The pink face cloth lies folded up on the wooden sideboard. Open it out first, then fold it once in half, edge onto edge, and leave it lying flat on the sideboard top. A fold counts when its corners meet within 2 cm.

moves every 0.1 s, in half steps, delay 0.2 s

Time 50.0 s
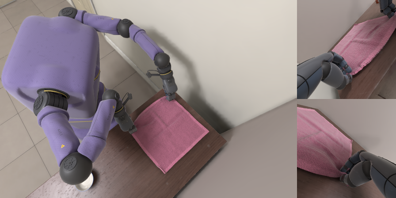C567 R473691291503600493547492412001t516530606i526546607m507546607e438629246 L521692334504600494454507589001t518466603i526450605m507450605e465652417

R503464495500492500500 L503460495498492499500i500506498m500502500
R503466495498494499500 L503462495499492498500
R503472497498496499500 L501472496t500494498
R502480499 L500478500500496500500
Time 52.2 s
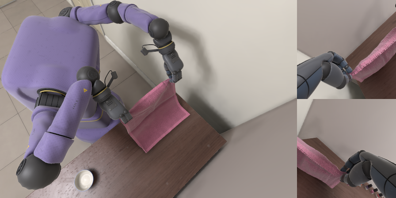C567 R473643291515597483563477426000t517530606i526546607m507546607e422609246 L521643334506599491440511579000t517466604i526451606m507451606e459623411

R498494501498500499500
hold
hold
hold
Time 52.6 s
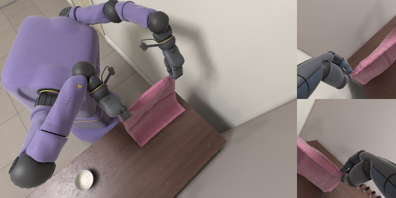C567 R473638291516597482564476427000t517530606i526546608m507546608e421607247 L521638335506599491439511579000t517466604i526451606m507451606e458621409

hold
hold
L495498505500498500500
hold
hold
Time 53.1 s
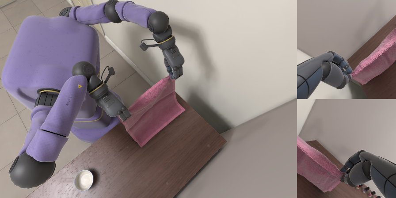C567 R473638291516597481564476427000t517530606i526546608m507546608e421607247 L521638335506599491439511579000t517466604i526451606m507451606e458621409

R498496501
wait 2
R497508503502500501500 L495508503e501500502
R497522503505500503500 L495522503
R497542505507500506500 L497542505502498501500
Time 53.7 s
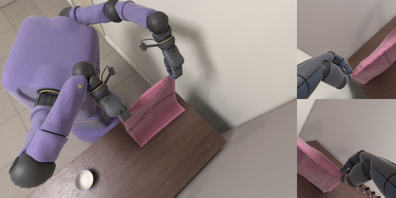C567 R473638291516597482564476427000t517530606i526546608m507546608e421607247 L521639335506599492438511578000t517466604i526451606m507451606e458621410

R497558505510500509500 L497562503
R497572503512498509500 L500576500500496500500
R501580498514496510500e507542481 L501582496
R504582491512496509500e504544478 L505580489497496497500
